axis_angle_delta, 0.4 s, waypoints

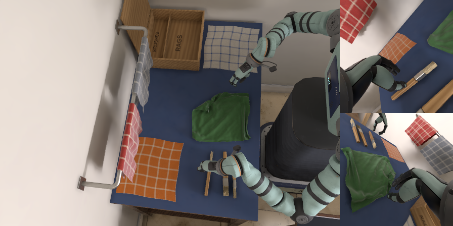R 413 -111 111, 11 8 -99, 81 57 13, 18, tips 13 24 105, 18 55 105, 4 55 105. L 509 278 80, 0 0 -100, -100 1 0, 29, tips 13 -19 105, 17 -60 106, 3 -61 106. Base. Camera 519 560 1364, 13 -37 -92, -99 -12 -9

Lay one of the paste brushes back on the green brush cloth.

right position: 0.0 0.0 0.0; gripper: 1.8; thumb: 0.0 0.0 0.0; index: -0.1 0.0 0.0; middle: 0.0 0.0 0.0
left position: 0.0 0.0 -2.8; gripper: 3.3; thumb: 0.0 0.2 -0.1; index: 0.0 -0.1 0.0; middle: 0.0 -0.1 0.0
base: 0.0 0.0 0.0
